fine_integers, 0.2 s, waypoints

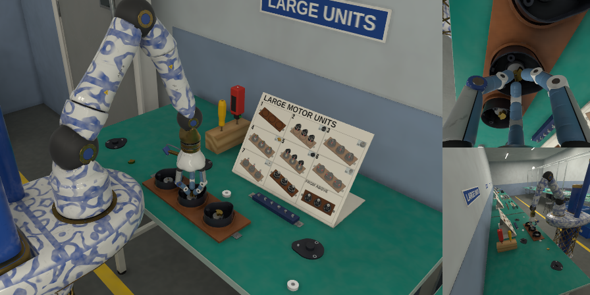R 403 -8 57, 0 0 -100, 98 -22 0, 13, tips 0 -13 147, 15 9 147, -12 7 147. Base. Camera -292 -869 871, 59 62 -51, 73 -69 1
40346,-805,5742,-24522,-19566,12,1349,0,-1319,14687,1499,876,14717,-1203,653,14722,0,0,0

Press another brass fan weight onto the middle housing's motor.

40341,-809,5737,-24522,-19565,12,287,0,-768,14686,1002,578,14716,-600,352,14724,-7,-7,0
